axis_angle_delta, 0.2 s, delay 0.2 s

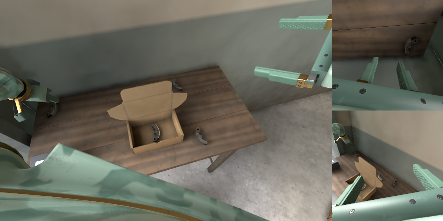R 432 -94 478, 34 88 -33, 90 -21 38, 110. L 298 586 173, 37 18 -91, -30 95 7, 43. Base. Head 19 57. Camera 90 23 683, 51 17 -84, 32 -95 0

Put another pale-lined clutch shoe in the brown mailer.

right position: 0.0 0.0 0.0
left position: 0.1 7.9 -6.3; rotation: 0.75 -0.53 -0.39 3.0
base: 0.0 0.0 0.0
